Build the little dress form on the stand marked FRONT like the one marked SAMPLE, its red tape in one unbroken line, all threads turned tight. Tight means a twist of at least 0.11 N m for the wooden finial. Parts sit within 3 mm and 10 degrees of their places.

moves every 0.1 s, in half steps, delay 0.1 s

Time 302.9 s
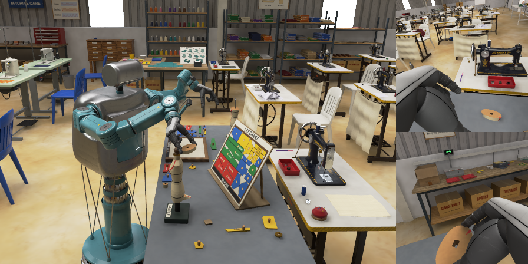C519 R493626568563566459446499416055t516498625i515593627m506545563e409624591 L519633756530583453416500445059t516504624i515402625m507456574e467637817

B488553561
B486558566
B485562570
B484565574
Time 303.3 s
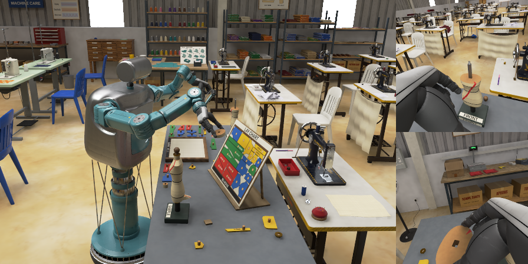C519 R526626617569566472463499407055t516498625i515593627m506545563e438624622 L515633806539583460428500430059t516504624i515402625m507456574e453637854

B483567576
B482568578
B482569579
Rt499512501 B483568579
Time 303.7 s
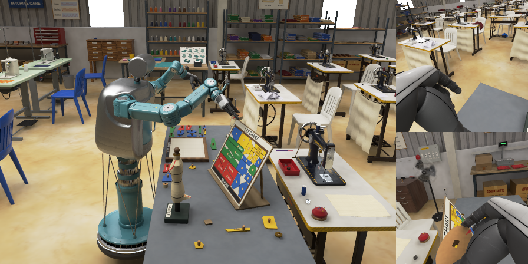C519 R552626683574566489486499401055t516498625i515593627m506545563e465624667 L498633865547583470447500415059t516504624i515402625m507456574e426637896

B484567577
B484565574
B484562571
B485558567
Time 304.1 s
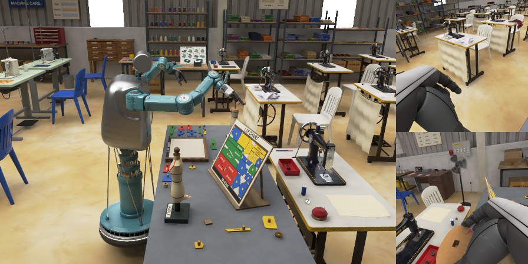C519 R562626753575566506509499400055t515499624i515593627m506545563e482624718 L468633918553583481468499405059t516504624i515402625m507456574e390637932

B487554562
B489549556
B491544550
B492538542
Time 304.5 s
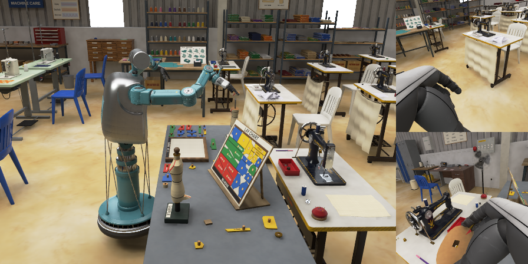C519 R559626809572566519527499404055t515499624i515593627m506545563e486624761 L435633953555583491485499401059t516504624i515402625m507456574e355637954

B494531535
B495523527
B497516518
B498508509
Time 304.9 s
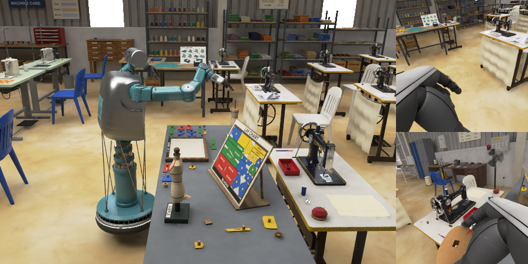C519 R552626838570566527536499407055t515499624i515593627m506545563e485624786 L416633970556583497495499400059t516504624i515402625m507456574e334637963

hold
hold
Rt501512501
hold
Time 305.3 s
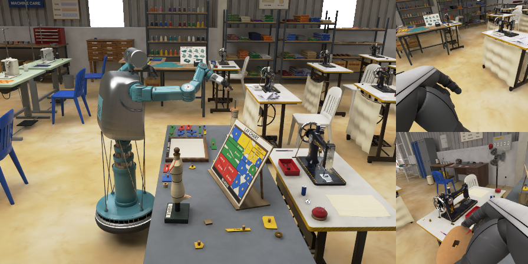C519 R552626840570566527537499407055t515499624i515593627m506545563e485624790 L414633970556583498496500400059t516504624i515402625m507456574e330637964

hold
hold
hold
R499500483500502500500
R494500464500504500500
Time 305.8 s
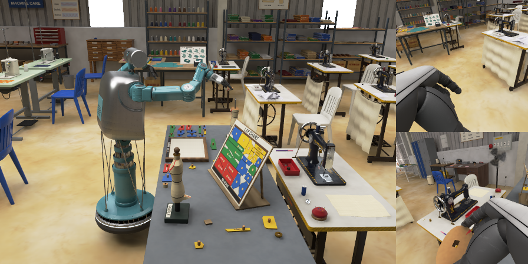C519 R552626841570566527537499407055t515498624i515593627m506545563e485624790 L414633971556583498496500400059t516504624i515402625m507456574e330637965

R489498436500510500500
R485498419499516502500e498476435
R482500414499526504500e490426428
R480500412500534506500e481400436
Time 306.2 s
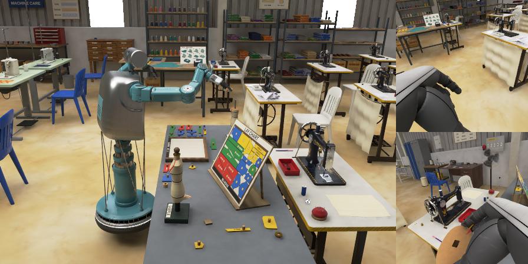C519 R550626829572566522531499405055t515498624i515593627m506545563e484624780 L414633971556583498496500400059t516504624i515402625m507456574e330637965

R478502424500536506500e477402459
R481504439499534507500e477422483 Le500500500
R487506460499524504500e487454497
R492508475500514503500e493478496
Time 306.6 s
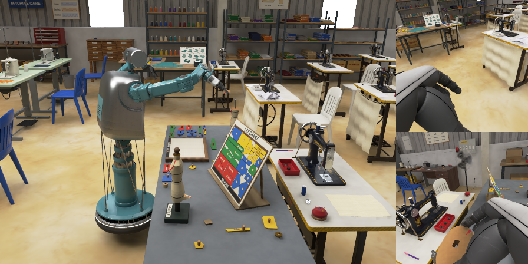C519 R545626812573568505507499400055t515498624i515593627m506545563e480605771 L414633971556583498496500400059t516504624i515402625m507456574e330637964

R495506488500506503500
hold
hold
hold
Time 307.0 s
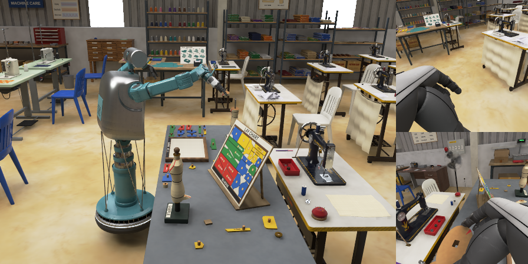C519 R544628808572569500501499400055t515498624i515593627m506545563e479602770 L414633971556583498496500400059t516504624i515402625m507456574e330637964

hold
hold
R501500498
hold
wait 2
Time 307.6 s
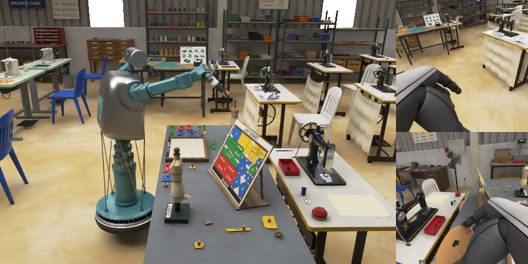C519 R544628808572570500501499400055t515498624i515593627m506545563e479602770 L414633971556583498496500400059t516504624i515402625m507456574e330637964

R507500504
R518502507
R528508511497502500500
R538512514
R545514518
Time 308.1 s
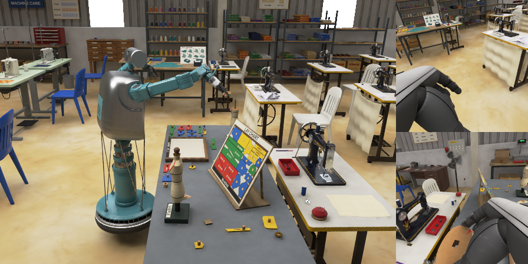C519 R548628809572570499500499400055t515499624i515593627m506545563e480602773 L414633971556583498496500400059t516504624i515402625m507456574e330637964

R547516516
R542516515
R538516514497500500500
R525512511
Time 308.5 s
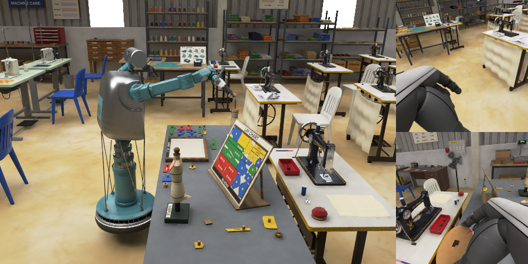C519 R557632813571570498500498400055t515499624i515593627m506545563e482605781 L414633971556583498496500400059t516504624i515402625m507456574e330637964

R515508507
R506508502e499498504
R503510500
R500510500
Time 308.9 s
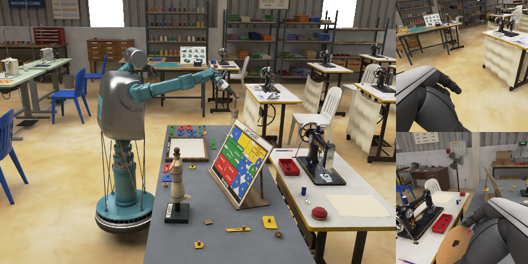C519 R561634814571570497500497400055t515499624i515593627m506545563e482606785 L414633971556583498496500400059t516504624i515402625m507456574e330637964

R500512500
R500514500
R500516500
R500518500
